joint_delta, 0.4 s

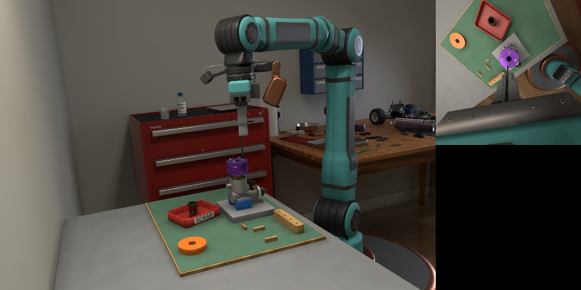R joints -30 -10 101 0 89 -126, 491 247 222, 0 0 -100, -41 -91 0, 2. Camera 803 1072 372, -28 -94 -20, -95 30 -8

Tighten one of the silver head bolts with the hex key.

R500503502501497758498
